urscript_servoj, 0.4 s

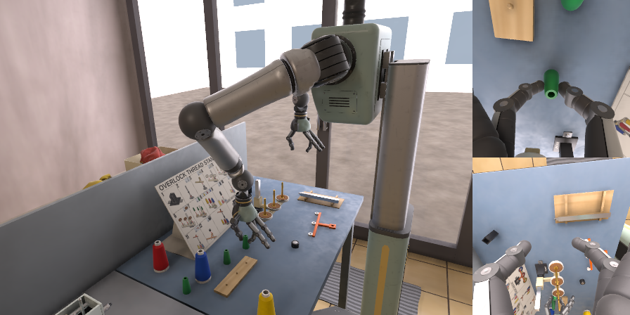R joints 97 67 -124 136 -68 -17 -25, 324 -301 248, 0 0 -100, -100 0 0, 56, tips 0 -38 145, 23 102 129, 0 36 146, -23 103 129. L joints 67 37 -125 104 -45 -28 -29, 343 201 41, 0 0 -100, 100 1 -1, 17, tips 0 18 145, 23 -103 129, 0 -16 147, -23 -103 129. Torso joints 928. Base. Camera -169 1039 701, 51 -80 -33, -85 -52 -5
servoj([1.7014, 1.1716, -2.1697, 2.3696, -1.1877, -0.2993, -0.4426]) # right
rq_move(141) # right
set_thumb([0.000, -0.038, 0.145]) # right
set_index([0.023, 0.102, 0.129]) # right
set_middle([0.000, 0.036, 0.146]) # right
set_ring([-0.023, 0.103, 0.129]) # right
servoj([1.1743, 0.6517, -2.1752, 1.8106, -0.7847, -0.4837, -0.5072]) # left
rq_move(221) # left
set_thumb([0.000, 0.018, 0.145]) # left
set_index([0.023, -0.103, 0.129]) # left
set_middle([0.000, -0.016, 0.147]) # left
set_ring([-0.023, -0.103, 0.129]) # left
set_torso([0.928])
set_base([0.000, 0.000, 0.0000])

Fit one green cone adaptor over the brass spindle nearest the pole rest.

rq_move(140) # right
set_index([0.023, 0.103, 0.129]) # right
set_middle([0.000, 0.037, 0.147]) # right
servoj([1.2015, 0.6697, -2.1647, 1.8584, -0.8221, -0.4880, -0.4790]) # left
rq_move(255) # left
set_thumb([0.000, 0.006, 0.140]) # left
set_index([0.023, -0.094, 0.136]) # left
set_middle([0.000, 0.003, 0.138]) # left
set_ring([-0.023, -0.094, 0.136]) # left
set_base([0.000, 0.000, 0.0001])
